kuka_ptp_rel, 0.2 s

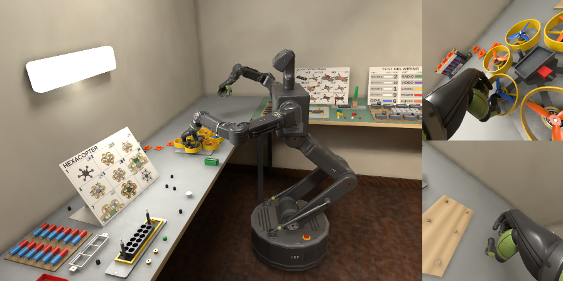R joints 92 86 -63 124 75 -93 54, 399 -393 1009, 1 0 -100, 94 -34 1, 11, tips 17 29 106, 18 65 108, 6 44 74, -10 40 66, -21 39 59. L joints 84 34 -81 87 -112 65 -150, 589 115 867, -5 3 -100, -91 41 6, 10, tips 18 -29 106, 18 -65 108, 6 -44 74, -10 -40 66, -22 -39 59. Torso joints 313. Base. Camera 311 1711 1590, 9 -91 -39, -99 -7 -8

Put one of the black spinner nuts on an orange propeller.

R: GRIP(10.5)
L: PTP_REL {A1 0.51, A2 -0.06, A3 0.21, A4 -0.01, A5 0.41, A6 0.53, A7 -0.09}
L: GRIP(10.3)
